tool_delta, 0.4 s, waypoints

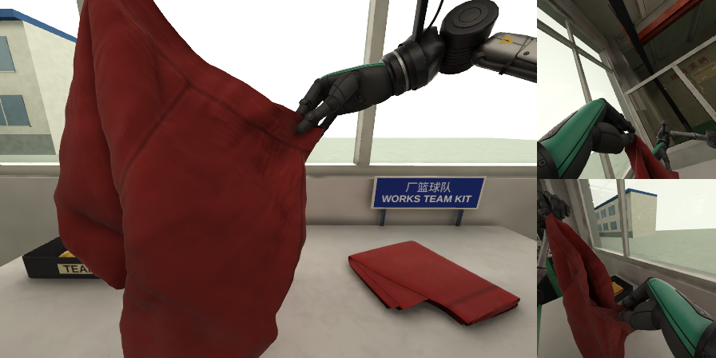R 51 0 332, -67 70 -24, -51 -20 84, 0, tips 16 42 125, 22 54 127, 5 51 127, -13 48 122, -28 49 109. L -199 -200 292, 91 42 -1, -42 90 -14, 0, tips 15 -40 125, 22 -52 126, 2 -47 124, -12 -47 122, -28 -49 109. Base. Head 0 -2. Camera 1213, 0 25 97, 100 0 0

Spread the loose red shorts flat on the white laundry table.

R506502478486485499500t504538480i497476489m500487493r500500500l501500500 L487512492497486494501t504463481i496524489m502508496r500500500l500501500 B500500500 E500501
